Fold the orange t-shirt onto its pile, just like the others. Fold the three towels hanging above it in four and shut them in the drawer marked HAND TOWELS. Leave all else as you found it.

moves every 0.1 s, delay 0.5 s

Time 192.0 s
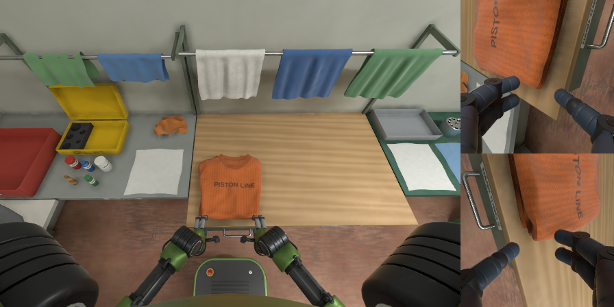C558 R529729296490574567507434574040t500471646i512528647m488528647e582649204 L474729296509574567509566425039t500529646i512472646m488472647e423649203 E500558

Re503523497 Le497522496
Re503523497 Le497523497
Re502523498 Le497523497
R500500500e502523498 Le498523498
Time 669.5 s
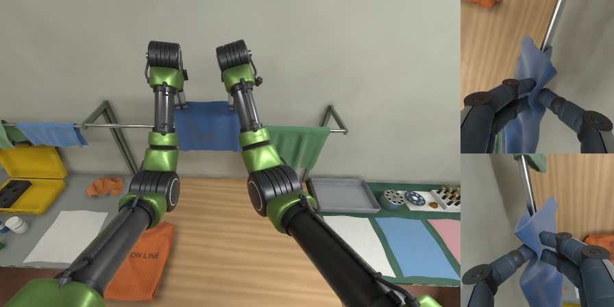C543 R506597414501597523488523404002t500491644i512510646m488510646e527599318 L456597416501597524481476595002t500509643i512490645m488490645e455609324 E503542

R501486469505501500500 L501486468506499500500
R501488468505501500500i500490496 L501488468505499500500
R501490468504501500500 L501489468504499500500
R501492469503501500500 L502492470503500500500
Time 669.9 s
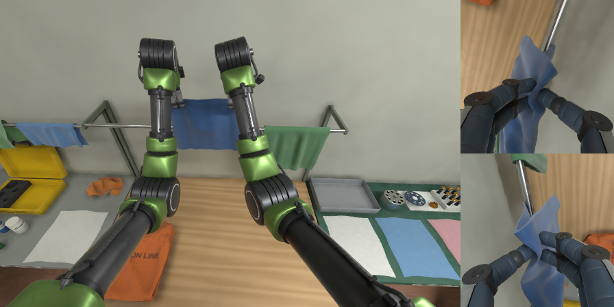C543 R506591406501595531488531406002t500491644i512510646m488510645e525604315 L456591408502595531479470593002t500509643i512490645m488490645e455612323 E503542

R501495470502501500500 L502495471
R503498471 L503499472
R504502471 L504502473500501500500
R506506470499501500500 L506506473499501500500
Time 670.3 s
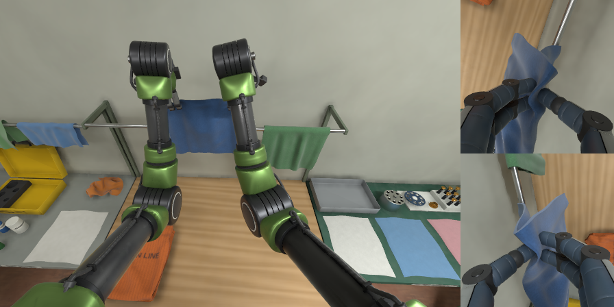C543 R506586395502593538487537408002t500491644i512510646m488510645e523610312 L456586397501592538479463590002t500509643i512491645m488490645e455617320 E503542

R508509470498502500500 L509509473
R511513470498503500500 L511512472498502500500
R513516470498503500500 L513515472497502499500
R515518471497503499500 L515517474497503499500
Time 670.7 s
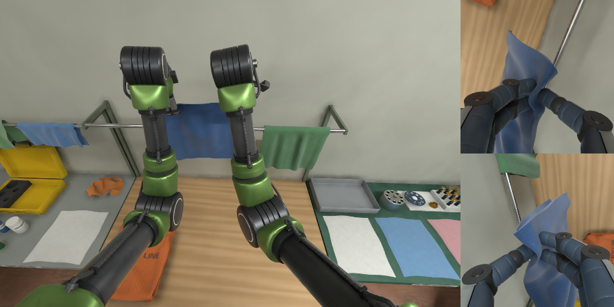C543 R506584387502592540486540409002t500491644i512510646m488510645e521615308 L456585389501591541479461589002t500509643i512491645m488490645e456620318 E503542

R516518471497503499500 L517519477497503500500
R517518473497503500500 L518519480497503500500
R518518475497503500500 L519519484497503500500
R519518478497504500500 L519517488497503500500
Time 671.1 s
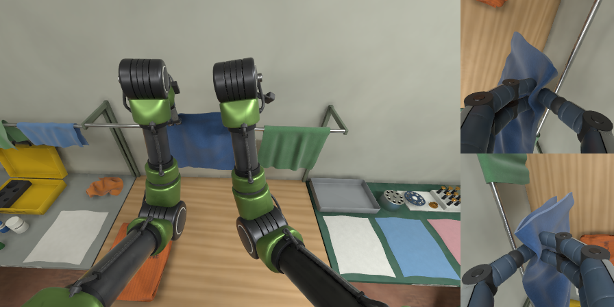C543 R509588375503592539484539409002t500491644i512510646m488510645e521620305 L459589378502592539480462590001t500509643i512491645m488490645e458625315 E503542

R519517480497504500500 L521516492497503500500
R520516481497504500500 L522515495497503500500
R522515482497504500500 L524515497498503500500
R524515483497505500500 L527515497498504500500
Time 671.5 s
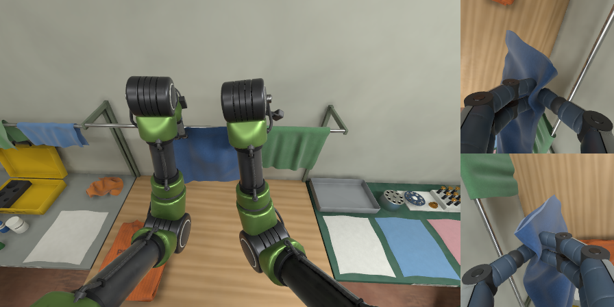C543 R514595366504593536481536409002t500491644i512510646m488510645e523628300 L465596371504593536483465592001t500509643i512491645m488490645e461631310 E503542

R526515483497505500500 L529516497498504500500
R528515484498505500500 L531515496498504500500
R530515484498506500500 L533515496498505500500
R531515486498506500500 L534515496498505500500
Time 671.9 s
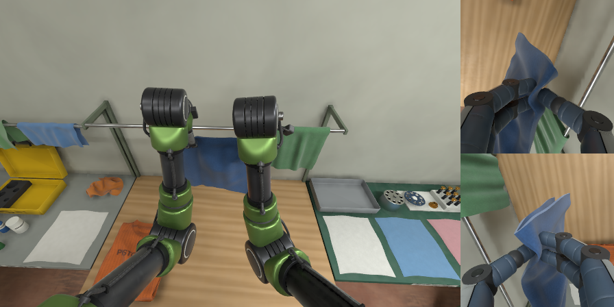C543 R521601359506594533477533408002t500491644i512510646m488510645e527634297 L472602368506594532487468594001t500509643i512491645m488490645e464635306 E503542

R530514487497506500500 L534514497498505500500
R528513489498505500500 L532513497498505500500
R526511491498505500500 L529512497498504500500i500509496
R523510493498505500500 L525510497499504499500
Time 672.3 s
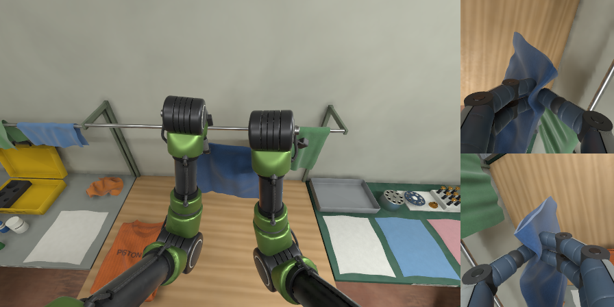C543 R529606354507595529472530409002t500491644i512510646m488510645e532639294 L481607368507595530491471595001t500509643i512490645m488490645e469638302 E503542

R520508494498504500500 L522508497499503499500
R516507495499503500500 L518507498499503499500
R513505496500503500500 L514505498499502500500
R508503497500502500500 L509503498
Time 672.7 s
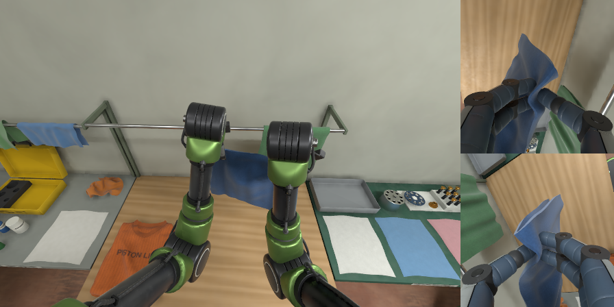C543 R541612350509596526465528411002t500491644i512510646m488510645e538644291 L494613367508596526497474596001t500509643i512490645m488490645e473640298 E503542

R505501497 L506502498500501500500
R502501498
R501500498
hold
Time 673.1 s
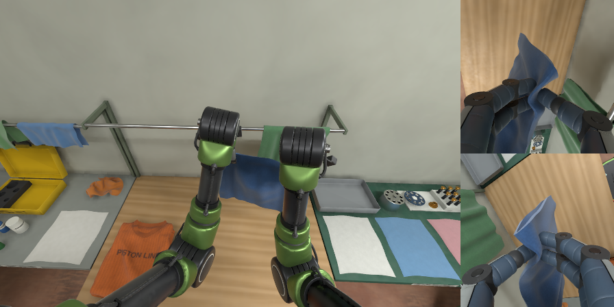C543 R548616348510597524461526412002t500491644i512510646m488510646e543646289 L502616367510596525501475597001t500509643i512490645m488490645e476640296 E503542

hold
hold
R499499499
R498499499 L498499499
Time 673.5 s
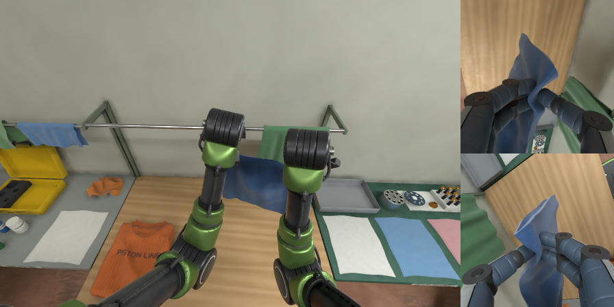C543 R550616348510597524459526412002t500491644i512510646m488510646e544647288 L504617367510597524502476597001t500509643i512490645m488490645e477640295 E503542

hold
hold
L499499498
hold
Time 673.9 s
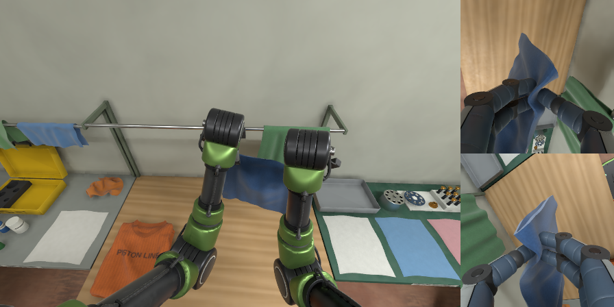C543 R550616348510597524459526412002t500491644i512510646m488510646e544647288 L504617367510597524502475597001t500509643i512490645m488490645e477641295 E503542

hold
hold
hold
hold
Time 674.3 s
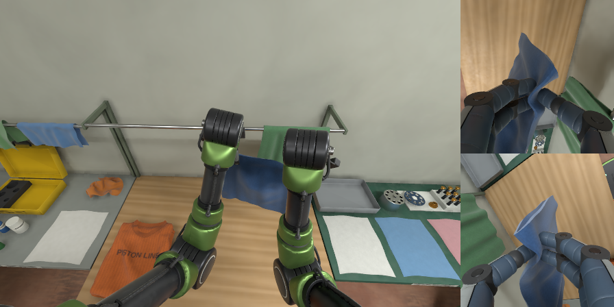C543 R550616348510597524459526412002t500491644i512510646m488510646e544647288 L504617367510597524502475597001t500509643i512490645m488490645e477641295 E503542

hold
hold
hold
hold
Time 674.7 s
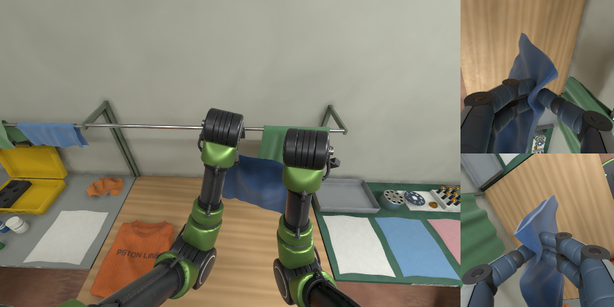C543 R550616348510597524459526412002t500491644i512510646m488510646e544647288 L504617367510597524502475597001t500509643i512490645m488490645e477641295 E503542

hold
hold
hold
hold
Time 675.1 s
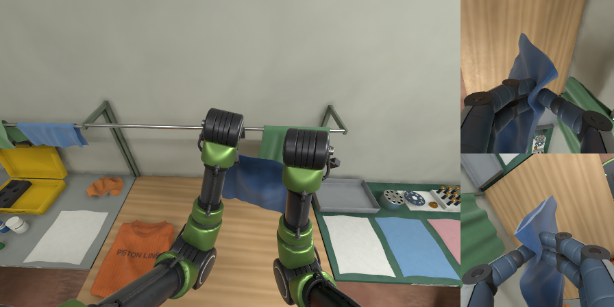C543 R550616348510597524459526412002t500491644i512510646m488510646e544647288 L504617367510597524502475597001t500509643i512490645m488490645e477641295 E503542

hold
hold
hold
R499501499 L499501499
R499505499e500506501 L499505499e500505501
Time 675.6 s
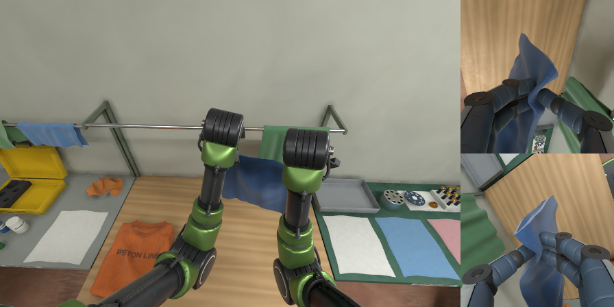C543 R550616348510597524459526412002t500491644i512510646m488510646e544647288 L504617367510597524502475597001t500509643i512490645m488490645e477641295 E503542

R499511498e500512501 L499511498e500511501
R499517498e500518502 L500517498e500517502
R500522499e500522501 L500522499e500522501
R500527499e501526498 L500527499e499526500
R500530499e502529496 L499530499e498528498
R499530498e501528496 L499529498e498528498
R499527498e501527498 L499527498e499526499
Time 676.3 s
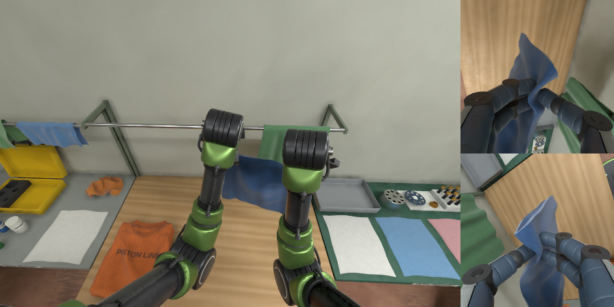C543 R550617348510597524459526412002t500491644i512510646m488510646e544647288 L504617367510597524502476597001t500509643i512490645m488490645e477641295 E503542

R499525498e500525500 L500525498e500525500
R500524499e501525501 L500525499e500525501
R500524499e500524502 L500524499e500524502
R500524499e500525502 L500524499e500524502
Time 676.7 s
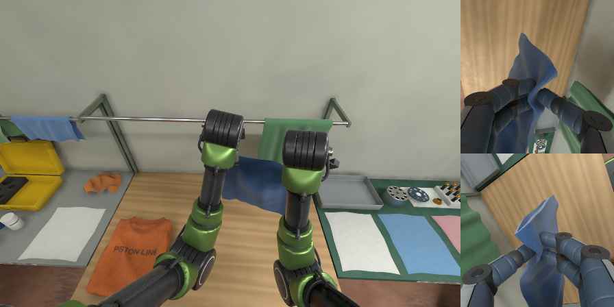C543 R550617348510597523459526412002t500491644i512510646m488510646e544649287 L504618367510597524502476597001t500509643i512490645m488490645e477642295 E503542

R500525498e500525501 L499525498e500525501
R499526498e500526500 L499526498e500526500
R499524498e500525501 L499524498e500525501
R499524499e500525501 L500524499e500524501
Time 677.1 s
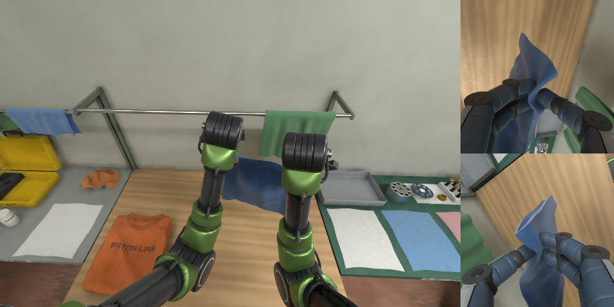C543 R549618348510597524459526412002t500491644i512510646m488510646e544648287 L504619367510597524502475597001t500509643i512490645m488490645e476642294 E503542

R500524499e501525501 L500524499e500524501
R500525499e501525500 L500525499e500525501
R500525499e501525501 L500525499e500525501
R500525499e500525501 L499525499e500525501
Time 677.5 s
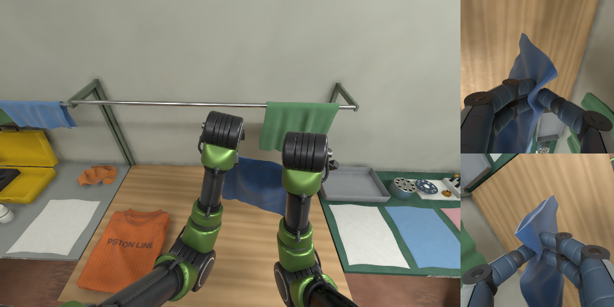C543 R550618348510597523459526412002t500491644i512510646m488510646e544649287 L504619367510597524502476597001t500509643i512490645m488490645e476643294 E503542

R500525498e500525501 L499525498e500525501
R499525498e500525501 L499525498e500525501
R499525498e500525501 L500525498e500525501
R499524499e500525501 L500524499e500525501
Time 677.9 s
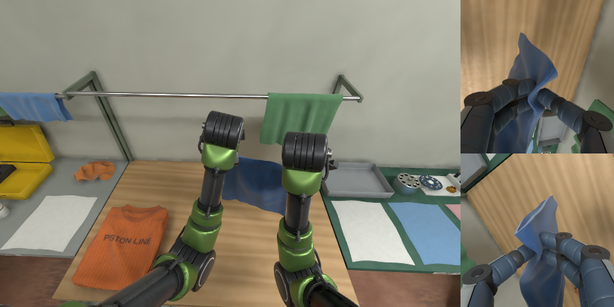C543 R550618348510597524459526412002t500491644i512510646m488510646e544648287 L504619367510597524502475597001t500509643i512490645m488490645e476642295 E503542

R500521499e500523503 L500521499e501523503
R500517499e499520506 L499517499e502520505
R500511499e499514505 L499511499e501514504
L499505499
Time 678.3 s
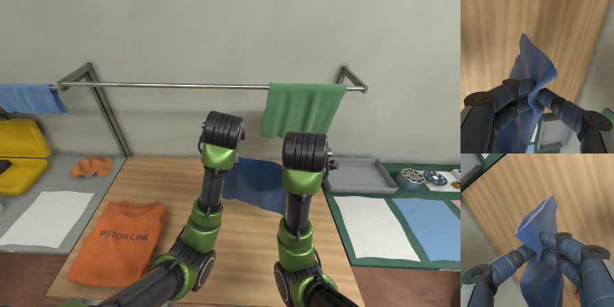C543 R550618348510597523459526412002t500491644i512510646m488510646e544648287 L504619367510597524502476597001t500509643i512490645m488490645e476642295 E503542

hold
R499500498 L500500498
hold
hold
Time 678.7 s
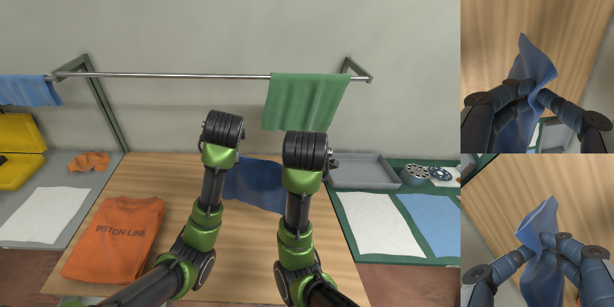C543 R550618348510597524459526412002t500491644i512510646m488510646e544649288 L504618367510597524502475597001t500509643i512490645m488490645e477642295 E503542

hold
R500500499
hold
hold
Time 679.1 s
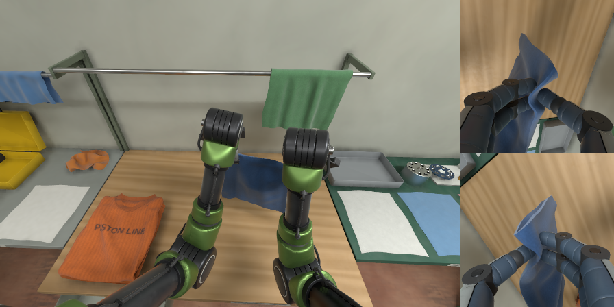C543 R550616348510597524459526412002t500491644i512510646m488510646e544647288 L504617367510597524502475597001t500509643i512490645m488490645e477640296 E503542

E499501
E489515
E471540
E454563
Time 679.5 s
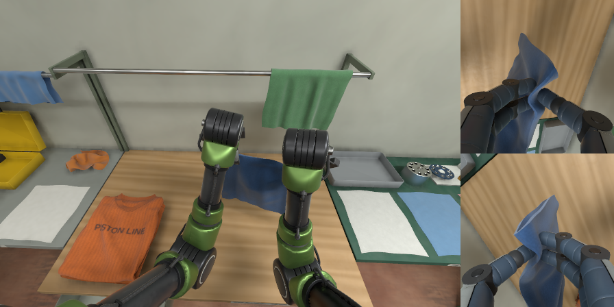C543 R549616348510597524459526412002t500491644i512510646m488510646e544647288 L504617367510597524502475597001t500509643i512490645m488490645e477640296 E503542

E450569
E463552
hold
hold
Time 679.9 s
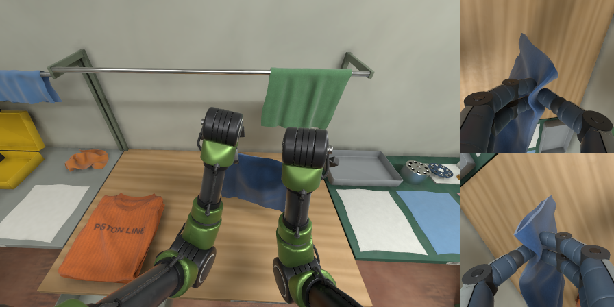C543 R549616348510597524460526412002t500491644i512510646m488510646e544647289 L503617367510597524502475597001t500509643i512490645m488490645e477640296 E503542

hold
hold
hold
hold
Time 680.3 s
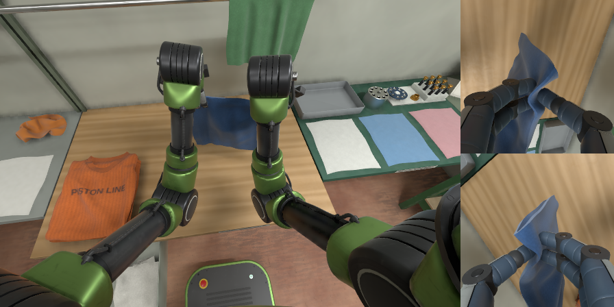C558 R525610357505597525477526406002t500491644i512510646m488510646e531641298 L476611367505597526483475595001t500509643i512490645m488490645e464634292 E492558

R502500500500501500500 L502500500
R505501501 L506501502499501500500
R510502502499502500500 L512502506499502500500
R515503504499503500500 L518502511499503500500
R522504506499505501500 L524504515499504501500
R527506509499506501500 L530505519499505501500
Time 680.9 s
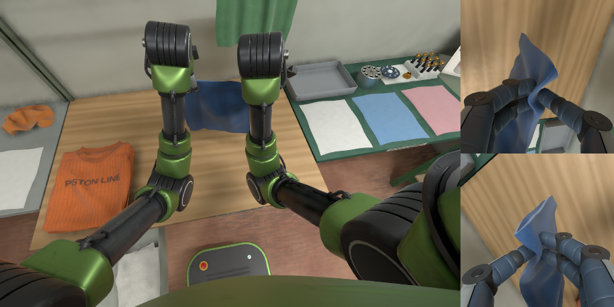C560 R521609358505597525480526406002t500491644i512510646m488510646e529640299 L473610367504597526481475595001t500509643i512490645m488490645e462633292 E490560

R532507510498507501500 L536507522498506501500
R536509511498507500500 L541509525498506500500
R540510512498508500500 L546511527498507500500
R542512513498509500500 L548512529498508500500
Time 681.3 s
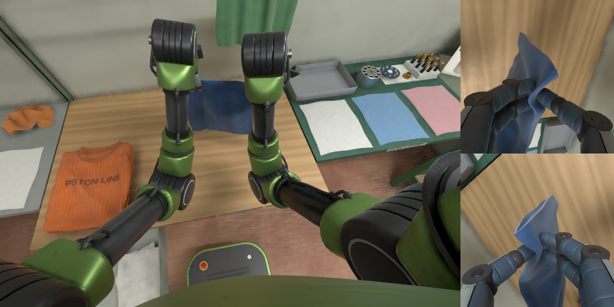C560 R525610359505597524477525406002t500491644i512510646m488510646e531640300 L476610369505597525483477596001t500509643i512490645m488490645e464632292 E490560

R543514513498510501500 L550513529498508500500
R543516512499510501500 L549515529499508500500
R540517510499509500500 L546517526499508499500
R537517508499508500500 L543517523499508499500
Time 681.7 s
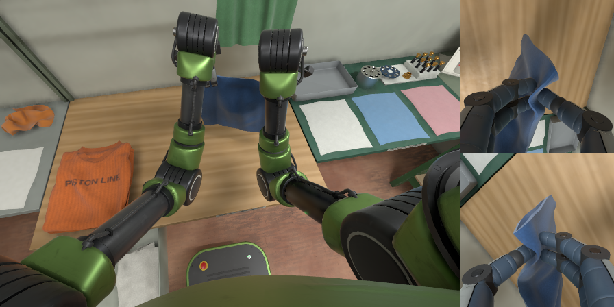C560 R535613363506597522470522407002t500491643i512510646m488510646e537641301 L488613377505598521489479597001t500509643i512490645m488490645e469628295 E490560

R532517507499508500500 L538517520499507499500
R528517506499507500500 L533517518500506499500
R524518505500506500500 L528518514500505499500
R520519503500506500500 L524519512500505499500
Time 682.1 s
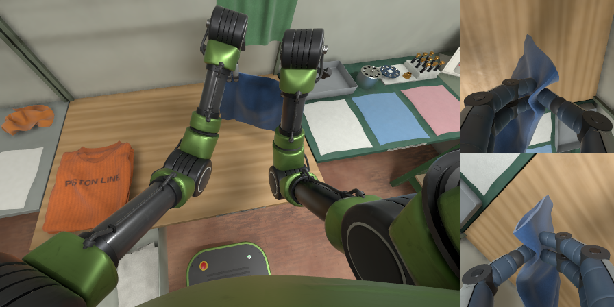C560 R549617368507598518460520410002t500491643i512510646m488510646e546642301 L503617387506598518497482598001t500508643i512490645m488490645e476620299 E490560

R516519502 L519519509501504500500
R512520501500504499500 L514519507501503500500
R508520500 L509519504
R504520499 L504520501501501499500
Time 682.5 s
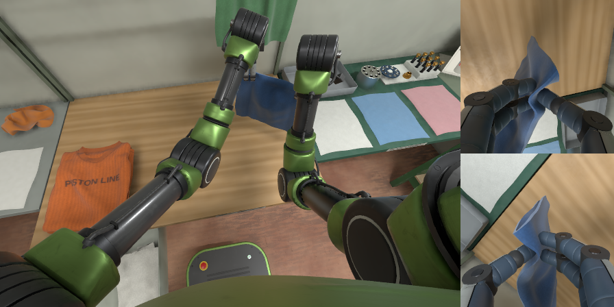C561 R563625371508598515450518415001t500491643i512510646m488510646e551644299 L520625396508599515507485599001t500508643i512490645m488490645e481613302 E490560

R499521496501501499500 L499521496501501499500
R495521493502500499500 L495522492502501498500
R492523488503500498500 L492523488503500498500
R490524485503500498500 L490524485503500498500
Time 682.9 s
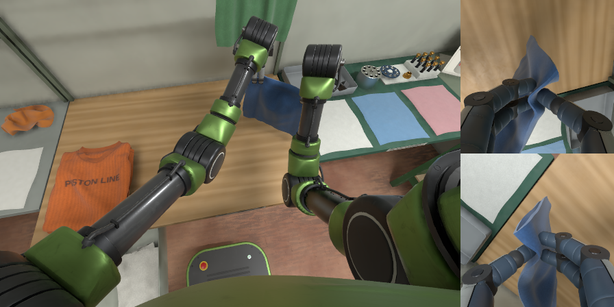C561 R570632373509599515446517418001t500491643i512509646m488510646e554646295 L528632400509599514512485598001t500508643i512490645m488490645e483609303 E490560

R489524483504500498500 L489524483503500497500
R488524482504500498500 L488524482503500497500
R488524482503500498500 L487525482503500498500
R487524482503500498500 L487525482503500498500
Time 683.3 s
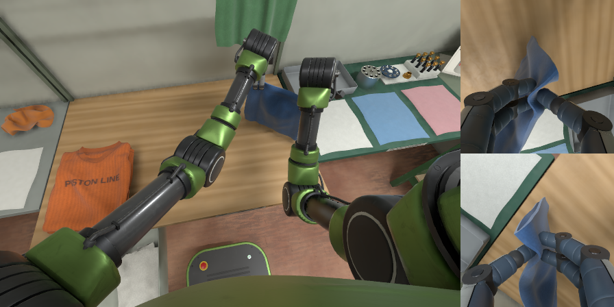C561 R570640372510598515444518419001t500491643i512509646m488510646e554649289 L529640400510598515513484598001t500508643i512490645m488490645e482613301 E490560

R487524482503500498500 L487524482503500498500
R487525481503500498500 L487524481503500498500
R487525480503500498500 L487524480503500498500
R486524479503500498500 L486525479504500498500
